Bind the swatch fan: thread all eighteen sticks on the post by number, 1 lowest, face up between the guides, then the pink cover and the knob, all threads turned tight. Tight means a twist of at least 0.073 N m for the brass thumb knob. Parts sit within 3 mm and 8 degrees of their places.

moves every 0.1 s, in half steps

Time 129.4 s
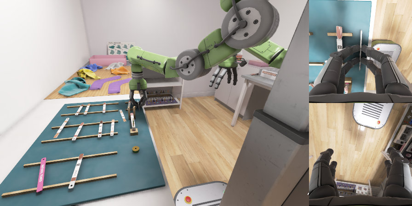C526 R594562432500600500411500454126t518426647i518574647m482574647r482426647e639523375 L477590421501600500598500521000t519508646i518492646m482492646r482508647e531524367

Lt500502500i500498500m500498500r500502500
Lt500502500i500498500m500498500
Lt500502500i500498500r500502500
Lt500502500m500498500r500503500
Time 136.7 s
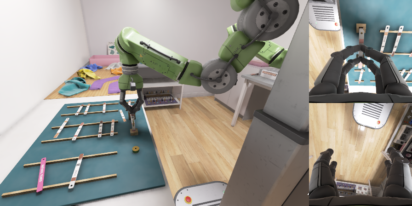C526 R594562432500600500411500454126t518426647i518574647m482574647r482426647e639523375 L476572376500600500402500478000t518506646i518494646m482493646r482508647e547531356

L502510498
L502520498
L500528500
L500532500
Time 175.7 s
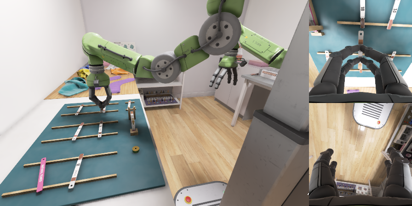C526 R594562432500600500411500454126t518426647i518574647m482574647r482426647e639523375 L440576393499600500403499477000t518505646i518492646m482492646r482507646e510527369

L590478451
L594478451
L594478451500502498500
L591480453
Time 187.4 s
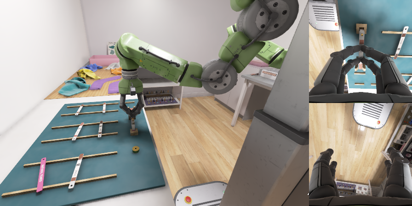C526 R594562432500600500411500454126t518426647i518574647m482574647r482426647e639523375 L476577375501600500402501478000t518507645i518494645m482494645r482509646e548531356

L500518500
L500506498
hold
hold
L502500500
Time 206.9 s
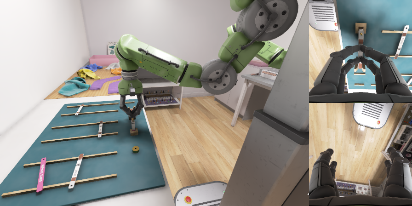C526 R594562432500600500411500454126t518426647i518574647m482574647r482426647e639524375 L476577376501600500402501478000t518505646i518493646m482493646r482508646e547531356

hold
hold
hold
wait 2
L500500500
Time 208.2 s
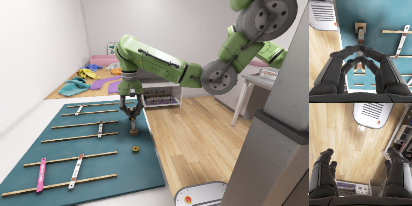C526 R594561432500600500411500454126t518426647i518574647m482574647r482426647e639524375 L475578376500600500402500478000t518505646i518493646m482493646r482508646e547531356

L500500498t500508501i500495501m500495501r500505501
L500486498m500494501r500506501
L499472494r500505501
L485468470r500502500
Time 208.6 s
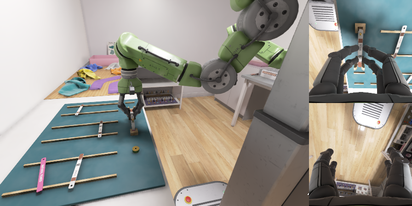C526 R594562432500600500411500454126t518426647i518574647m482574647r482426647e639524375 L475575375500600500402500478008t518513647i518488646m482488647r482513647e547530356

L470472441i500499500
L458488423
L455506415
L453516413
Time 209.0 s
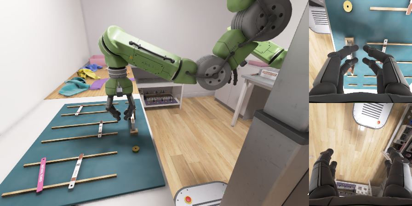C526 R594562432500600500411500454126t518426647i518574647m482574647r482426647e639524375 L467572360501600501402501478009t518513647i518488647m482487647r482513646e541528358

L453516413
L453516411
L453516411
L453516413
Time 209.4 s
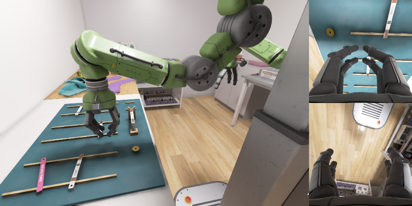C526 R594561432500600500411500454126t518426647i518574647m482574647r482426647e639524375 L457576341501600501402501478009t518513647i518488647m482487647r482513646e530529355

L453516413
L455516415
L458518421
L466520438
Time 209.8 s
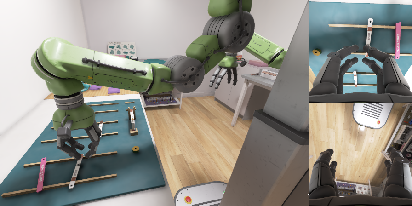C526 R594561432500600500411500454126t518426647i518574647m482574647r482426647e639524375 L447580323501600501402501478009t518513647i518488647m482487647r482513646e517528349

L478520458
L490516479
L499512494
L500508500500500502500
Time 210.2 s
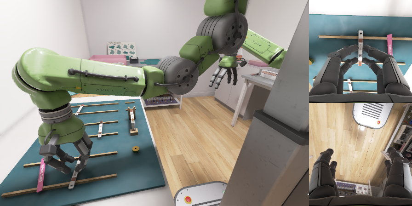C526 R594561432500600500411500454126t518426647i518574647m482574647r482426647e639524375 L444584317501600500402501479009t518513647i518488647m482487647r482513646e514528346

L502504500
L502502500
hold
hold
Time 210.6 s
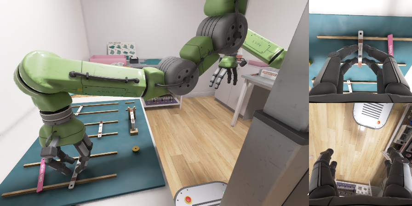C526 R594561432500600500411500454126t518426647i518574647m482574647r482426647e639524375 L443585317500600500402500478009t518513647i518488647m482487647r482513646e514528346

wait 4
L502498500
hold
hold
L504504502
L504510502
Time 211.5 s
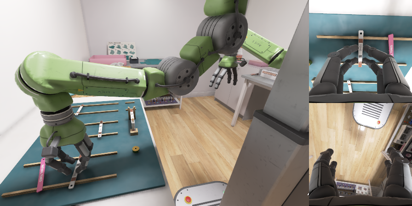C526 R594561432500600500411500454126t518426647i518574647m482574647r482426647e639524375 L444586317500600500402501478009t518513647i518488647m482487647r482513646e514528347

L502512500
L500510500
hold
L502500500
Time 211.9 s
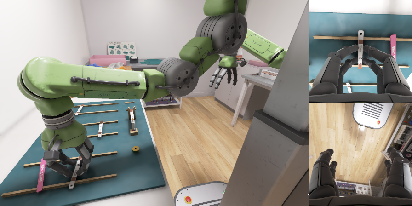C526 R594561432500600500411500454126t518426647i518574647m482574647r482426647e639524375 L444588317500600500402500478009t518513647i518488647m482487647r482513646e514529347

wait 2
Lt500495500i500505500m500505500r500495500
hold
Lt500495500i500505500m500505500
Lt500499499i500502499m500502499r500498499
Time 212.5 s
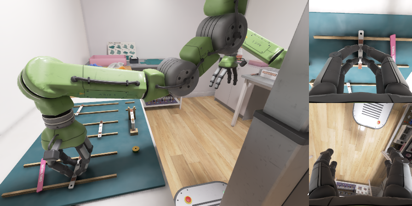C526 R594561432500600500411500454126t518426647i518574647m482574647r482426647e639524375 L444588317500600500402500478004t518510647i518490647m482489647r482510647e514529347

Lt500495497i500509496m500509496r500492496
Lt500494497
Lt500494498i500509497m500509497r500492497
Li500508497m500508497r500491497
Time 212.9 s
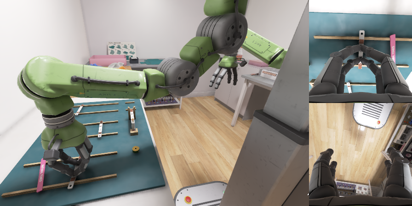C526 R594561432500600500411500454126t518426647i518574647m482574647r482426647e639524375 L444587317500600500402500478000t518506645i518494646m482493646r482508646e514529347

Lt500495498i500509496m500509496r500490496
Lt500494497i500510495m500511495r500489495
Li500511494m500512494r500487494
L504494500t500493497i500513494m500513494r500486494
L506482505t500492496i500514493m500514493r500485493
L512470521t500491496i500515493m500516492r500483492
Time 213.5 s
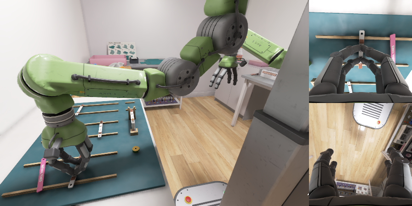C526 R594561432500600500411500454126t518426647i518574647m482574647r482426647e639524375 L444586318500600500402500478000t518506645i518494646m482493646r482508646e515529347

L527466547t500490495i500516492
L541466569
L546472579
L547476585500498500500
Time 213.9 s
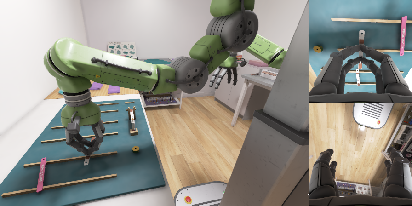C526 R594561432500600500411500454126t518426647i518574647m482574647r482426647e639524375 L451579331500600500402500478000t518506645i518494646m482493646r482508646e524529353

L547478585
L548480583
L548480583
L549478586
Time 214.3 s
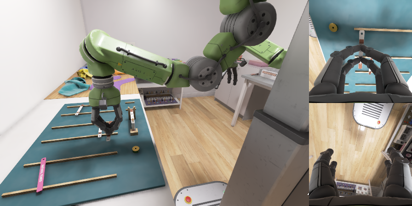C526 R594562432500600500411500454126t518426647i518574647m482574647r482426647e639524375 L461575350499600499403499478000t518506645i518494646m482493646r482508646e536529357

L549478586502498498500
L548480583
L546482581
L541488571
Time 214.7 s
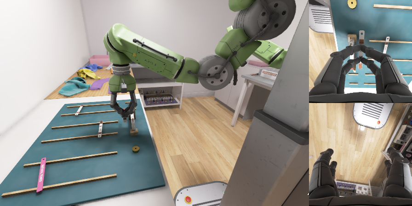C526 R594562432500600500411500454126t518426647i518574647m482574647r482426647e639524375 L471570368500600499403499477000t518506645i518494646m482493646r482508646e545528357

L531498553
L519506534
L508508515
L502508502
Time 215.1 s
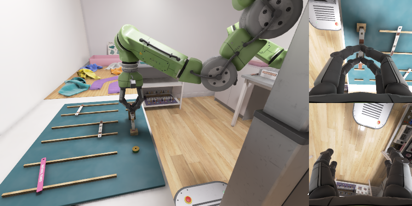C526 R594562432500600500411500454126t518426647i518574647m482574647r482426647e639524375 L476570376500600500403500477000t518506645i518494646m482493646r482508646e547529356

L500506498
L500504498
L502504500
L502502500
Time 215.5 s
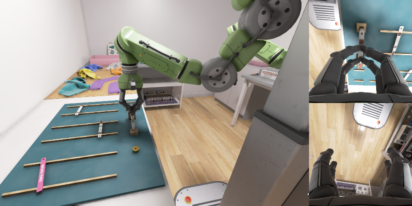C526 R594562432500600500411500454126t518426647i518574647m482574647r482426647e639524375 L476572376500600500403500477000t518506645i518494646m482493646r482508646e547529356

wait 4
L500500498
hold
L500500498
hold
hold
L500500498
L500504498
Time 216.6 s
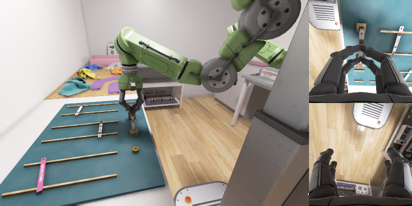C526 R594562432500600500411500454126t518426647i518574647m482574647r482426647e639524375 L476572376500600500403500477000t518506645i518494646m482493646r482508646e547529356

L502508498500502500500
L502510500
L500514500
L500520500
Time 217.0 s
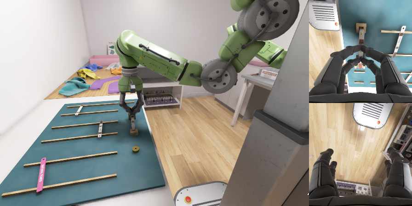C526 R594562432500600500411500454126t518426647i518574647m482574647r482426647e639524375 L476575376500600500403500478000t518506645i518494646m482493646r482508646e547531356

L500516498
L502508498
hold
hold
